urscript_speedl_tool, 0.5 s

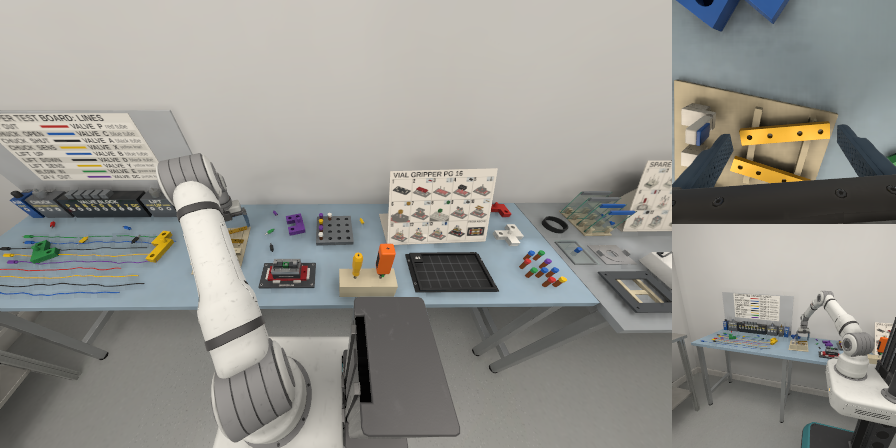R -437 698 659, 0 100 0, 93 0 38, 106. Base. Head -90 46. Camera 738, 0 72 70, 100 0 0

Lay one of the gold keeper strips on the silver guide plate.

speedl(in_tool([0.000, 0.002, 0.020, 0.00, 0.00, 0.00]), a=5)
rq_move(9)
set_base([0.000, 0.000, 0.000])
set_head([0.00, 0.00])
